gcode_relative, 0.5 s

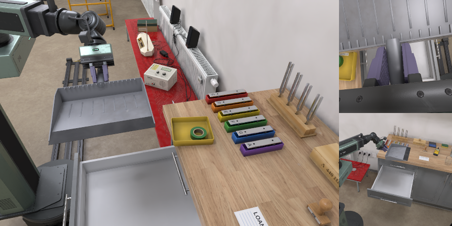R 454 -354 562, 1 -76 -65, -100 -1 0, 22. Base. Camera 510 -1014 963, 18 74 -65, 97 -23 0

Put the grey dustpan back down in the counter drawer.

G91 G1 X-4.9 Y-3.7 Z-1.8 A0.0 B0.0 C0.0 S0.0
